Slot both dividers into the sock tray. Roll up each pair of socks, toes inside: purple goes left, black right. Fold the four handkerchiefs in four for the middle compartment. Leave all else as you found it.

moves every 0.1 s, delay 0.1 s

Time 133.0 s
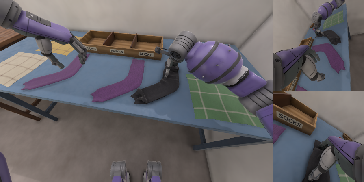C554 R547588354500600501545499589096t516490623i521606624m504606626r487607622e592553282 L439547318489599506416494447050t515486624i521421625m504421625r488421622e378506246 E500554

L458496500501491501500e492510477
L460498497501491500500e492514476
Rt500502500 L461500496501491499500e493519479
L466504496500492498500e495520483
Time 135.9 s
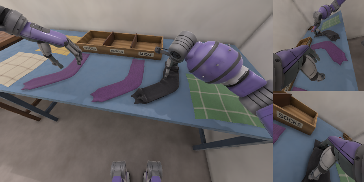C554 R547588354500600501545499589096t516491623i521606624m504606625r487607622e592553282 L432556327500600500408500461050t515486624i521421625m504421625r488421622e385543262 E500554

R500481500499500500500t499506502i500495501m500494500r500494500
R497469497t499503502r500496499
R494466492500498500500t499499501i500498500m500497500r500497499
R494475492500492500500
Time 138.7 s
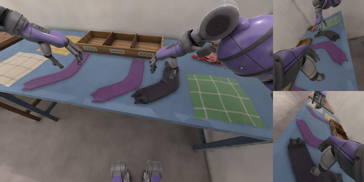C554 R527568325507600498412507546069t515505624i521589625m504589625r488589621e602545277 L432556327500600500408500461050t515486624i521421625m504421625r488421622e384543262 E500554

R492498490499483500500t500502500r500498500
R492499490499483499500t500507500i500495500m500498500
R491500490499482499500t499500500i500499500m499500500r500498500
R491500491499483500500t500499500m500499500
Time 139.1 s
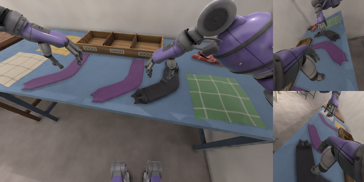C554 R523568320508600499403508521060t515510624i521585625m504586625r488587621e598545280 L432556327500600500408500461050t515486624i521421625m504421625r488421622e385543262 E500554

R489501490499483500500t500498500i500501500m500499500
R483503487500483500500e488500510
R477505485500483500500r500499500
R475506486500484500500i500499500m500499500
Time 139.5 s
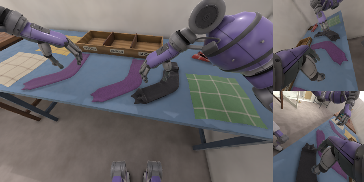C554 R518568316508600500400508498062t515509624i521585625m504586625r488586621e595546283 L432556327500600500408500461050t515486624i521421625m504421625r488421622e384543262 E500554

R476507488500485500500
R482506492500489500500
R488505495500492500500
R494502497
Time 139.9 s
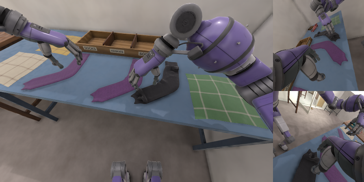C554 R508571311509600502404509475061t515509624i521585625m504585625r488586621e586548288 L432556327500600500408500461050t515486624i521421625m504421625r488421622e385543262 E500554

hold
R500500500
hold
hold
R500504499500498501500
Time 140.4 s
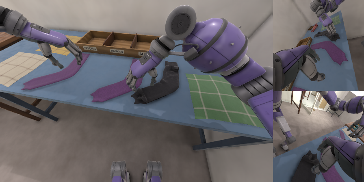C554 R507572310508600502404509473061t515509624i521584625m504585625r488586621e586548288 L432556327500600500408500461050t515486624i521421625m504421625r488421622e385543262 E500554

R500509498499495501500
R500513498499493501500
R500516498499492502500
R500517498500493502500
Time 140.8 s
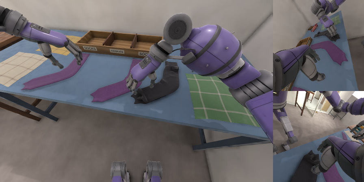C554 R507577309506600502407506464061t515509624i521584625m504585625r488586621e585552287 L432556327500600500408500461050t515486624i521421625m504421625r488421622e385543262 E500554

R500517498500495501500
R500517499
R500516500
R500513501500500500500
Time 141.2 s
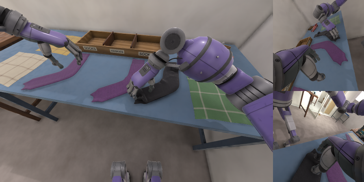C554 R507584309505600502409505459061t515509624i521584625m504585625r488586621e585555285 L432556327500600500408500461050t515486624i521421625m504421625r488421622e385543262 E500554

R500508500
R500504500
hold
hold
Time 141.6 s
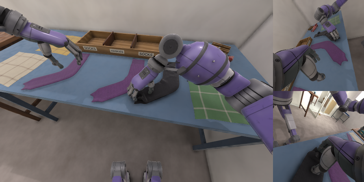C554 R507587309505600502409505459061t515509624i521584625m504585625r488586621e585556285 L432556327500600500408500461050t515486624i521421625m504421625r488421622e384543262 E500554

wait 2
R500501500
R500503500
R500504500
R501503500
R501503500
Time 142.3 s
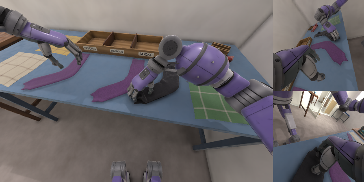C554 R507588309505600502409505459061t515509624i521584625m504585625r488586621e585557285 L432556327500600500408500461050t515486624i521421625m504421625r488421622e384543262 E500554

R500504500
R500504500
Rt500504500i500497500m500496500r500496500
Rt500505500m500499500r500493500
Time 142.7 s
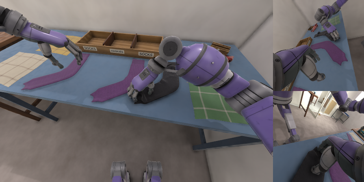C554 R507588309504600502409505459061t515509624i521584625m504584625r488585621e585557284 L432556327500600500408500461050t515486624i521421625m504421625r488421622e385543262 E500554

Rt501512499i500493500m500497500
R501503500t501518498i500489500m500495500r500495500
Rt501516498i500488499m500494500r500496500
Rt501513498i500489499m500492500r500494500
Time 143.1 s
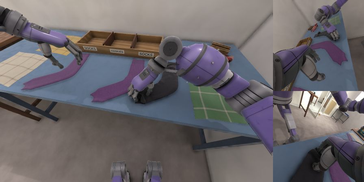C554 R507588309504600502409505459036t516525623i521575625m504579625r488577621e586557284 L432556327500600500408500461050t515486624i521421625m504421625r488421622e385543262 E500554

Rt500510498i500490499m500492499r500493500
R500503500m500493500r500493500
R500503500t500501500i500497500r500494500
R500503500t500497501m500497500r500495500
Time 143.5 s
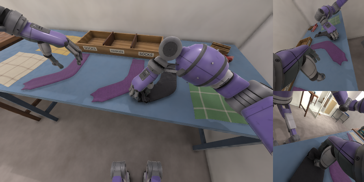C554 R507588309505600502409505459019t516533622i521565624m504570624r488569621e585557284 L432556327500600500408500461050t515486624i521421625m504421625r488421622e385543262 E500554

Rt499495502i500501501m500499501r500496500
Rt499495502m500499501r500497500
R501504500
R501504500t500496501i500503501m500501501r500501500
Rt500494501i500505501m500502501r500505500
R501503500t500493501i500506501r500507500
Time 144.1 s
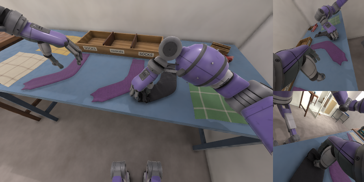C554 R507588309504600502409505459024t515529623i521566625m504569625r488566621e585557284 L432556327500600500408500461050t515486624i521421625m504421625r488421622e385543262 E500554

Rt499493501m500502501
Rt499494501i500506501m500503501
Rt500499500i500502500m500501500r500496500
Rt501508499i500497500m500498500r500493500
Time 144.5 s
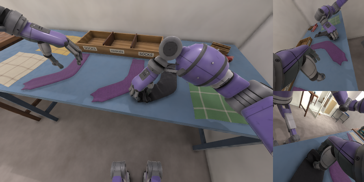C554 R507588309505600502409505459031t515523624i521569625m504570625r488572621e585557284 L432556327500600500408500461050t515486624i521421625m504421625r488421622e385543262 E500554

Rt501515497i500493499m500496499
Rt501517496i500491498m500495499
Rt501513496i500493498m500496499r500498500
Rt501508498i500495499m500497500r500497500
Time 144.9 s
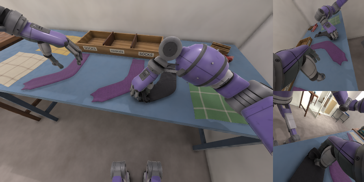C554 R507588309505600502409505459009t516539621i521561623m504565624r488564621e585557284 L432556327500600500408500461050t515486624i521421625m504421625r488421622e384543262 E500554

Rm500497500
R500503500t500505499i500496499r500497500
Ri500496499m500498500r500497500
Rt500503500i500497500
Rt500505499i500496499m500498500
Rt500507498i500494499m500498500r500498500
R500504500m500497500
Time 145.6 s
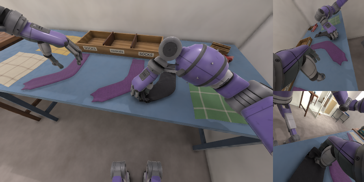C554 R507588309505600502409505459004t517540622i521559624m504560624r488559621e585557284 L432556327500600500408500461050t515486624i521421625m504421625r488421622e385543262 E500554

Rt500507498i500494499r500498500
Rt500508497i500493498r500498500
R501503500m500498499
Rt500509497m500497499
Rr500499500
Ri499493498
Rt500509497r500499500
hold
R500504500i500492498
Rr500499500
hold
Rt500510496m500497499
R501503500500500501500
R502500500499500503500
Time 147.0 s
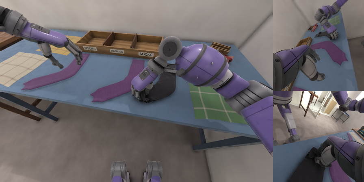C554 R507588309504600502409505459003t517540622i521558625m504558624r488556622e586557284 L432556327500600500408500461050t515486624i521421625m504421625r488421622e385543262 E500554

R503496501497500506500r500499500
R503491501496500509500
R504488502495499511500i499492497
R506489503495499511500
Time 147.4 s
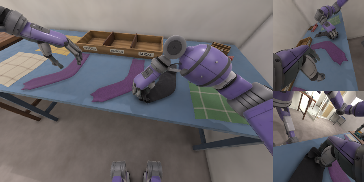C554 R507585309494600497409493459003t517541622i521558625m504558624r488555622e588559282 L432556327500600500408500461050t515486624i521421625m504421625r488421622e384543262 E500554

R507492503495500512500
R508494503494500512500
R508496504494500512500
R508497505495500512500
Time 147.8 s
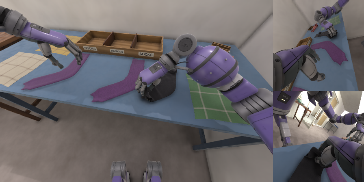C554 R510582310476596489412474460003t516541622i520559625m504558624r488555622e591561278 L432556327500600500408500461050t515486624i521421625m504421625r488421622e384543262 E500554

R509498505495500512500
R510499504494500512500i500491497
R510501504494500512500
R511503505494500512500
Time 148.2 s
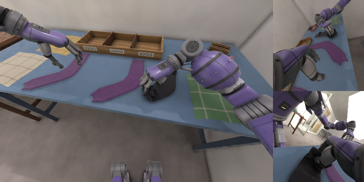C554 R513581312458589481419455463002t516541622i521559625m504558624r488555622e592565274 L432556327500600500408500461050t515486624i521421625m504421625r488421622e384543262 E500554

R511505505495500512500
R511506505495500511500
R510506505495500509500
R507505503497500507500
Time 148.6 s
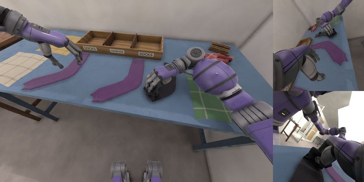C554 R518582314443578475428438468002t516541622i521559625m504558624r488555622e591569272 L432556327500600500408500461050t515486624i521421625m504421625r488421622e384543262 E500554

R504504502498500505500
R502502501
hold
hold
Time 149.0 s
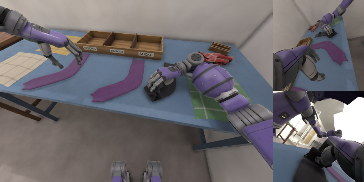C554 R519583315439574473432433470002t516541622i521559625m504558624r488555622e590570272 L432556327500600500408500461050t515486624i521421625m504421625r488421622e384543262 E500554

hold
hold
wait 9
R501500500500500499500
R502500500501500498500t500509497
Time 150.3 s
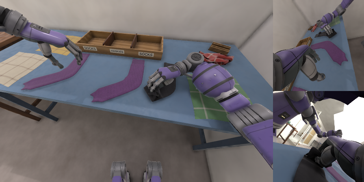C554 R519583315439575473432433469002t516541622i521559625m504558624r488555622e590570272 L432556327500600500408500461050t515486624i521421625m504421625r488421622e384543262 E500554

R503500501501500497500i500492497
R503500502501500497500t500508497
R504500502501500496500t500504499i500494498m500499500r500502500
R505500502502500495500t499496501i500500499m500502500r500506500
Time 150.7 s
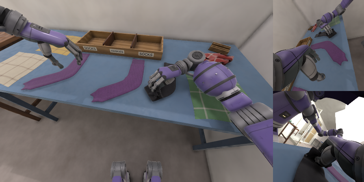C554 R521584315443578474429438468003t517541622i521559625m504559624r488555622e591568272 L432556327500600500408500461050t515486624i521421625m504421625r488421622e385543262 E500554

R505499502504500491500t498489502i500505500m500506501r500510500e507489504
R505499503506500488500i500504501m500504501r500506500e508486505
R505499503507500487500t499488502i500507501m500506501r500507500
R505499502506500486500t500495501i500503500m500502500r500503500
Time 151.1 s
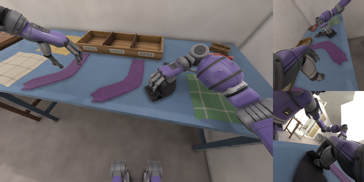C554 R523584317454587480421450465017t515531624i521563626m504563625r488563622e593565273 L432556327500600500408500461050t515486624i521421625m504421625r488421622e385543262 E500554

R505499502506500486500t500494500i500506500m500506500r500506500
R505498502507500486500t500499500i500501500m500501500r500501500
R505497502506500486500t500495500i500505500m500506500r500506500
R505494502506500486500t500498500i500501500m500502500r500502500
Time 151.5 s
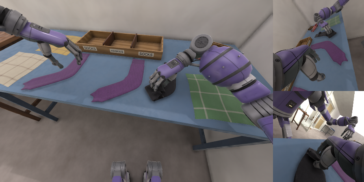C554 R527583318477597489412475461028t515525625i521568626m504568625r488569622e595558276 L432556327500600500408500461050t515486624i521421625m504421625r488421622e384543262 E500554

R502491501506500486500t500494500i500506500m500506500r500506500
R498488499506500486500t500498500i500502500m500501500r500501500
R493488497507499486500t500495500i500505500m500504500r500504500
R490488496507499486500t501499500i500501500m500501500r500501500
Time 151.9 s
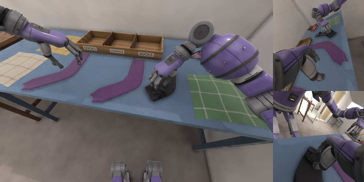C554 R527579318498600499409498459037t514521625i521573626m504573625r487573622e595553280 L432556327500600500408500461050t515486624i521421625m504421625r488421622e385543262 E500554

R488489495506500486500t501496500i500504500m500504500r500504500
R488489495506500487500t500498500i500501500m500502500r500502500
R487489494506500487500t500497500i500503500m500503500r500503500e487484515
R487489494506500486500
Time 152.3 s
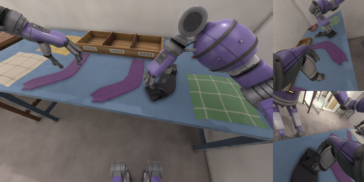C554 R523574317517598508410518459043t515518625i521576626m504576626r487577622e591549285 L432556327500600500408500461050t515486624i521421625m504421625r488421622e385543262 E500554

R488489494506500487500t500497500i500503500m500503500r500503500
R489491495505500489500t500498500m500502500r500502500
R491493496504500491500
R494495497503500494500t500499500e492487507
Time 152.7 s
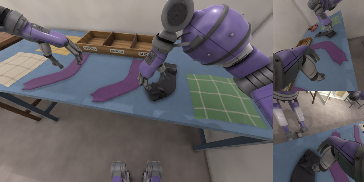C554 R519570315535592515416538462049t515515625i522579626m504579626r487579622e584542291 L432556327500600500408500461050t515486624i521421625m504421625r488421622e385543262 E500554

R498498498501500497500
R500499500
R500500500500500500500
hold
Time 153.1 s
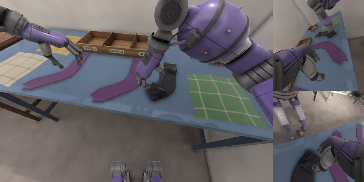C554 R518569314539591517417542463049t515514625i522579626m504579626r487579622e582539293 L432556327500600500408500461050t515486624i521421625m504421625r488421622e384543262 E500554

R500500500
hold
Rt500498500i499502500m500502500r500502500
R501502501499500502500
R503504501498500504500t500498500i500502500m500502500r500502500
R505507501498501506500t500496500i500504500m500504500r500504500
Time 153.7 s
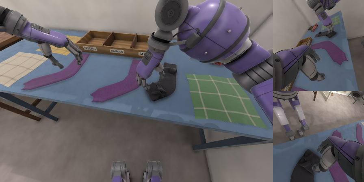C554 R518569314538591517417541462052t515513625i521580626m504580626r487581622e582539293 L432556327500600500408500461050t515486624i521421625m504421625r488421622e385543262 E500554

R507509501498501507500t500498500i500502500m500502500r500502500
R507509502497501507500t500494500i500506500m500506500r500506500
R507509502496501507500t500498500i500502500m500502500r500502500
R506509502497501507500t500493500i500507500m500507500r500507500
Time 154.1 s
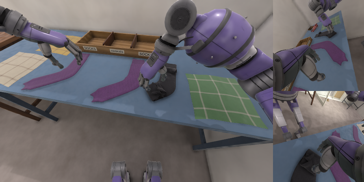C554 R521573315528595512412530462062t515509625i521585626m504585626r487586622e588544288 L432556327500600500408500461050t515486624i521421625m504421625r488421622e384543262 E500554

R506509502497501508500t500497500i500503500m500503500r500503500
R506509502497501508500t500492500i500507500m500507500r500507500
R506510501497501507500t500497500i500503500m500503500r500503500
R505513501497501506500t500494500i500506500m500506500r500506500
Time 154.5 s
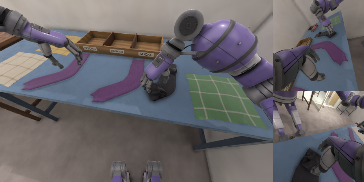C554 R523578315516598507409518462074t515502625i521592626m504591626r487592622e593548283 L432556327500600500408500461050t515486624i521421625m504421625r488421622e384543262 E500554

R503516501497500505500
R502518501498500504500
R501516500499500504500
R501513500499500503500
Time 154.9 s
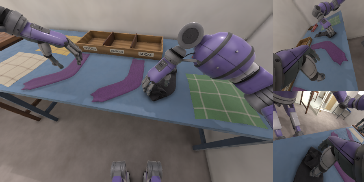C554 R524584315510599504408510462083t515498625i521596626m504596626r487596622e594551281 L432556327500600500408500461050t515486624i521421625m504421625r488421622e384543262 E500554

R500509500499500502500
R500505500
hold
hold
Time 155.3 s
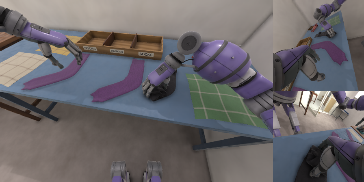C554 R524588315506600502408506462083t515498625i521596626m504596625r487596622e595554279 L432556327500600500408500461050t515486624i521421625m504421625r488421622e384543262 E500554

R499501500t500503500i500497500m500498500r500497500
R498501499501500499500i500499500m500499500r500495500
R498501499t501508501i500497500m500497500r500495500
R498501499500500498500t500507500i500497500m500497500r500496500
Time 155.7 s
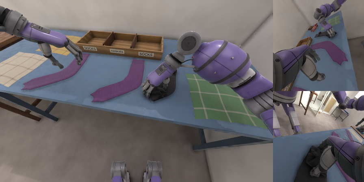C554 R523588315506600503408507462077t515501625i521594626m504594625r487592622e595554279 L432556327500600500408500461050t515486624i521421625m504421625r488421622e385543262 E500554

R497501499t500509500i500495500m500496500r500497500
R497501499t500504500r500497500
R498501499501500499500t500507500i500494500m500495500r500495500
R498501498501500498500t500504500r500495500
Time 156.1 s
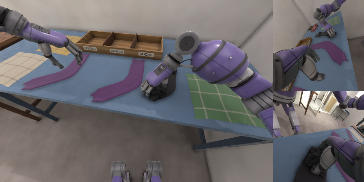C554 R522588315507600503408508462065t515510625i521589626m504589625r487588622e594554280 L432556327500600500408500461050t515486624i521421625m504421625r488421622e385543262 E500554

R498501498t500507499i500494500m500495500r500496500
R498501499t500504499i500494500m500496500r500496500
R498501499501500498500t500507499i500492500m500494500r500495500
R498501499t500504500m500495500r500494500
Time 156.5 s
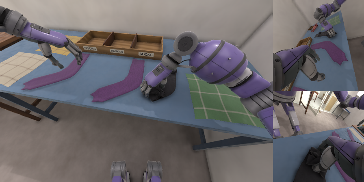C554 R521588314509600504408509462054t515516624i521585626m504584625r487583622e593554280 L432556327500600500408500461050t515486624i521421625m504421625r488421622e385543262 E500554

R498501499t500507500i500492500m500494500r500494500
R498501499t500504500m500495500r500495500
R498501499500500498500t501507499i500492499m500494500r500495500
R498501499t500504499m500495500r500495500
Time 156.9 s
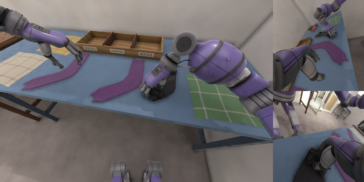C554 R520588314511599504408511463039t515523624i521577625m504576625r487575622e592554281 L432556327500600500408500461050t515486624i521421625m504421625r488421622e385543262 E500554

R498501499501500499500t500507498i500493499m500495499r500495500
R498500499501500499500t500503500i500496500m500496500r500495500
R498500499t500505500i500495500m500496500
R497500499500500499500t500502500i500498500r500497500
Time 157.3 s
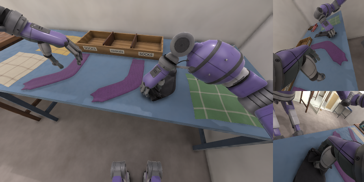C554 R519588313512599505408513463028t515527623i521571625m504571625r487569622e592554282 L432556327500600500408500461050t515486624i521421625m504421625r488421622e384543262 E500554

R497500499t500506499i500496500m500496500r500496500
R497500499501500499500t500497501i500500501m500499500r500498500
Rt499498502i500497501m500497501
R500500499t500500501i500499500m500499500r500497500
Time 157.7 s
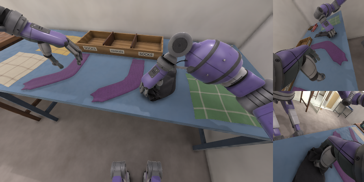C554 R518588313513599506408514463024t515529624i521567625m504568625r487566622e591554282 L432556327500600500408500461050t515486624i521421625m504421625r488421622e385543262 E500554

Rt500508498i500496499m500497499r500496500
Rt500500499i500499500m500499500r500501500
Rt500498500
Rt500495501
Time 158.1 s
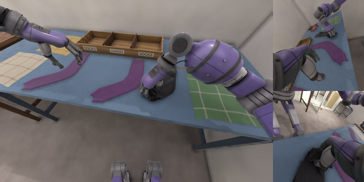C554 R518588313513599506408514463020t515530623i521565625m504566625r487565622e591554282 L432556327500600500408500461050t515486624i521421625m504421625r488421622e385543262 E500554

Rt500498501
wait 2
Rt500502500i500498500m500498500r500497500
Rt500505500i500495500m500495500r500494500
Rt500505500i500495500m500495500
Rt500505500i500494500m500494500r500494500
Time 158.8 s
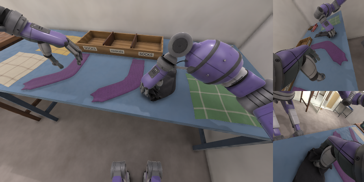C554 R518588313513599506408514463016t515531625i521562626m504562626r487562622e591554282 L432556327500600500408500461050t515486624i521421625m504421625r488421622e385543262 E500554

Rt500505500i500494500m500494500r500494500
Rt500506500i500494500m500494500r500494500
Rt500507500i500493500m500494500r500494499
Rt500508499i500493499m500494499r500494499
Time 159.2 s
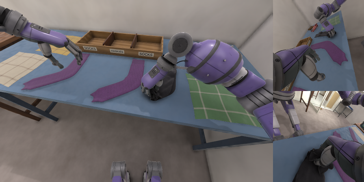C554 R518588313513599506408515463008t515533626i521556627m504556626r487555622e591554282 L432556327500600500408500461050t515486624i521421625m504421625r488421622e385543262 E500554

Rt500504499i500491498m500493499r500494500
Ri500491498m500493499r500495500
Ri500496499m500492499r500496500
Rt500512497i499495498m501497498
